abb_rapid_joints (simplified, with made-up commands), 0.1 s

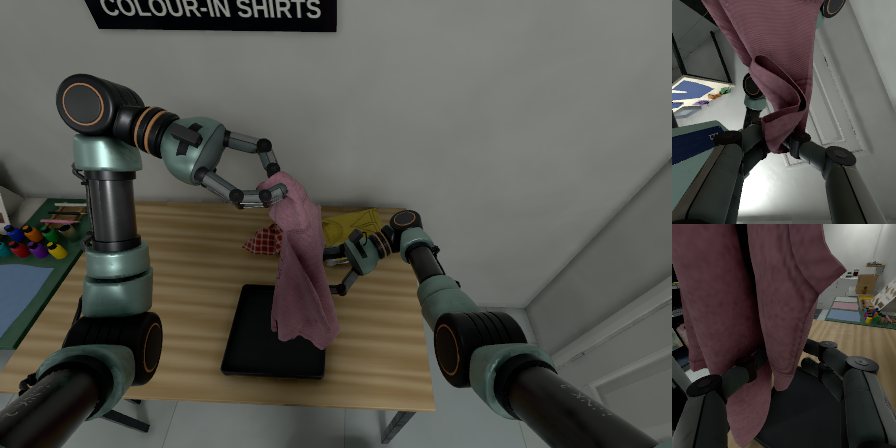R joints 38 -8 38 67 -105 -18, 493 48 1108, -41 89 -21, 91 42 0, 37, tips 0 -27 145, 12 26 147, -12 27 147. L joints 38 11 106 101 -111 -155, 447 75 1421, -25 -91 -33, 84 -37 40, 0, tips 0 2 141, 12 -5 145, -12 -7 145. Torso joints 945. Base. Head 0 49. Camera 134 1 1703, 66 0 -75, 0 -100 0
T_ROB_R: MoveAbsJ [38.0,-7.6,38.1,67.2,-104.9,-17.9], v10, fine, tool0;
T_ROB_R: g_MoveTo 36.6;
T_ROB_R: Set_thumb [0.0,-27.3,145.4];
T_ROB_R: Set_index [11.5,26.3,146.8];
T_ROB_R: Set_middle [-11.5,26.5,146.6];
T_ROB_L: MoveAbsJ [37.9,11.0,105.6,100.6,-111.2,-154.8], v10, fine, tool0;
T_ROB_L: g_MoveTo 0.0;
T_ROB_L: Set_thumb [0.0,1.9,141.4];
T_ROB_L: Set_index [11.5,-5.3,145.1];
T_ROB_L: Set_middle [-11.5,-6.8,145.0];
Set_torso [944.7];
Set_base [0.0,0.0,0.0];
Set_head [-0.1,48.8];

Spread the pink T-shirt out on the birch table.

T_ROB_R: g_MoveTo 36.9;
T_ROB_R: Set_thumb [0.0,-28.0,145.5];
T_ROB_R: Set_index [11.5,26.1,146.8];
T_ROB_R: Set_middle [-11.5,26.3,146.7];
T_ROB_L: Set_thumb [0.0,-14.4,131.4];
T_ROB_L: Set_index [11.5,10.7,136.4];
T_ROB_L: Set_middle [-11.5,10.7,136.1];
